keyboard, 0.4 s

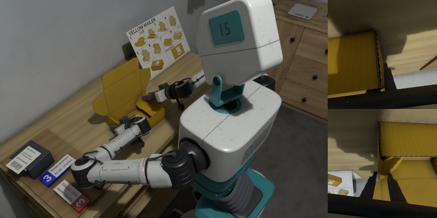R -78 943 1044, -64 59 49, -69 -16 -71, 32. L -233 998 887, -58 62 54, -69 -1 -73, 9. Base. Camera 1025, 0 70 71, 100 0 0

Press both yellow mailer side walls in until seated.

R> d3 f22 w6 i5 l5 x24 L> x9
